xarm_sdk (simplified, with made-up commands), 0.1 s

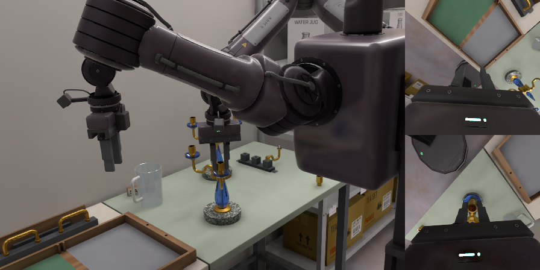R 418 44 211, 2 -2 -100, 62 78 -1, 22. L 436 359 312, 0 -1 -100, 61 -79 0, 35. Base. Camera -337 789 638, 71 -64 -30, -68 -73 -6
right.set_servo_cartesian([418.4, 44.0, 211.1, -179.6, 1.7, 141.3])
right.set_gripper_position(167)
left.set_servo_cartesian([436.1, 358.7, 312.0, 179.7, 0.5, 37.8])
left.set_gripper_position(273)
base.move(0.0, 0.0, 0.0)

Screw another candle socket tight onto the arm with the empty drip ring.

right.set_servo_cartesian([418.2, 44.4, 211.6, -180.5, 1.4, 117.8])
right.set_gripper_position(121)
left.set_servo_cartesian([435.9, 358.6, 312.2, 179.7, 0.4, 37.8])
base.move(-0.1, 0.0, 0.0)
